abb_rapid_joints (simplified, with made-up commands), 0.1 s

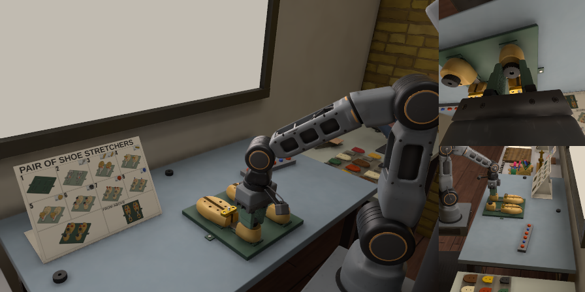R joints -24 -5 131 -1 53 -145, 342 125 76, 3 0 -100, 17 99 0, 28. Torso joints 327. Base. Camera -50 773 600, 57 -72 -40, -77 -64 5
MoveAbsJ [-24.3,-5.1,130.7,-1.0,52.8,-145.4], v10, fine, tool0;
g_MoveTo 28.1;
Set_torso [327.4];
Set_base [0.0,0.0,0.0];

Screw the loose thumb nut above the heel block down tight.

MoveAbsJ [-24.3,-5.1,130.7,-0.9,52.7,-115.9], v10, fine, tool0;
g_MoveTo 18.1;
